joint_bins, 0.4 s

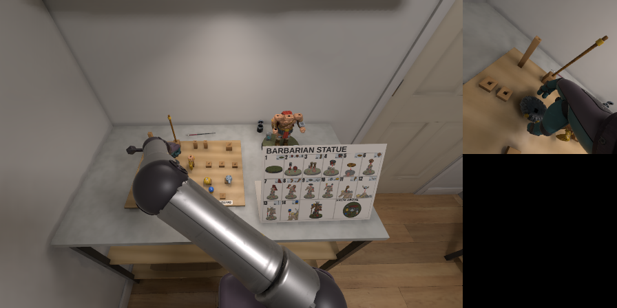R joints -58 65 -32 65 2 28 49, 614 409 49, 0 0 -100, 100 -1 0, 66, tips 15 6 125, 24 87 126, 6 87 126, -10 40 66, -21 39 60. Torso joints 716. Base. Camera 21 154 759, 66 -2 -75, -3 -100 0

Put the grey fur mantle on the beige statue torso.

128 130 128 128 128 127 129 176 128 128 128 128 127 128 128 127 128 128 128 128 128 128 128 128 128 128 128
